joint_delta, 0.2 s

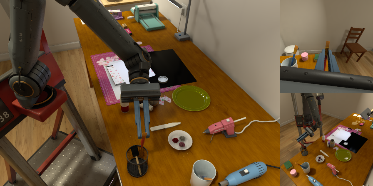R joints -22 13 128 -82 69 -42, 599 -57 1018, 47 -81 -35, -87 -50 0, 12. Torso joints 533. Camera 767 -433 1555, -32 67 -67, 90 43 0

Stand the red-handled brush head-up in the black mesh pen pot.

R500538511482494551494
